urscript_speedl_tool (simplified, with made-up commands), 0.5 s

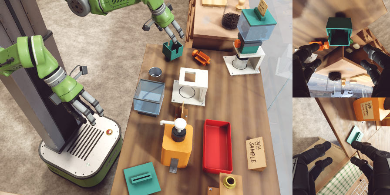R -174 651 430, 51 82 -27, 66 -57 -49, 38, tips 18 -27 147, 18 27 146, -18 27 146, -18 -27 146. L 101 672 869, 38 89 25, -54 0 84, 86, tips 18 51 147, 18 -51 147, -18 -51 147, -18 51 147. Base. Camera 817, 0 79 61, 100 0 0

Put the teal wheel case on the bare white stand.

right: speedl(in_tool([0.000, 0.005, 0.008, 0.00, 0.00, 0.00]), a=5)
right: rq_move(178)
right: set_thumb([0.000, 0.000, 0.000])
right: set_index([0.000, 0.000, 0.000])
right: set_middle([0.000, 0.000, 0.000])
right: set_ring([0.000, 0.000, 0.000])
left: speedl(in_tool([-0.001, -0.007, 0.004, 0.00, 0.00, 0.00]), a=5)
left: rq_move(81)
left: set_thumb([0.000, 0.000, 0.000])
left: set_index([0.000, 0.000, 0.000])
left: set_middle([0.000, 0.000, 0.000])
left: set_ring([0.000, 0.000, 0.000])
set_base([0.000, 0.001, 0.000])
